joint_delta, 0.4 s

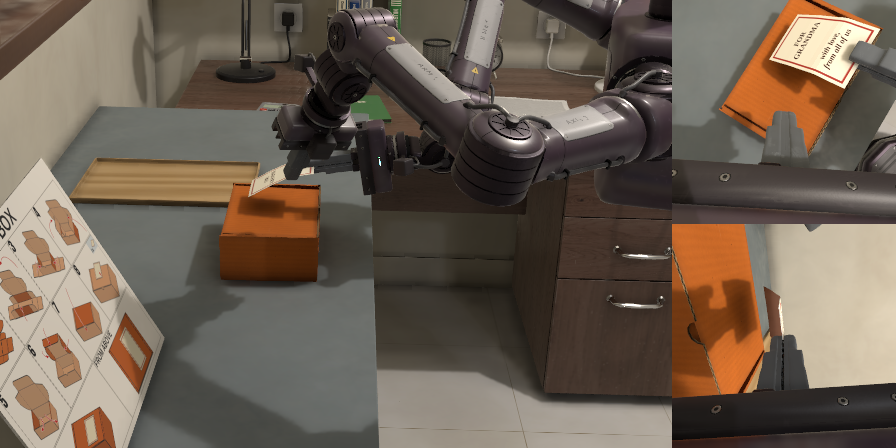R joints 118 -10 -129 102 -56 -61 103, 579 94 144, 96 23 -17, 17 4 99, 0. L joints 89 57 -70 101 -76 -2 82, 583 205 174, 44 -32 -84, -74 -65 -14, 0. Torso joints 618. Base. Camera 141 1686 739, 22 -89 -39, -97 -25 2

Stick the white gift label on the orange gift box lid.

R474524522494512481450500 L654310328271454599410502 B500500500
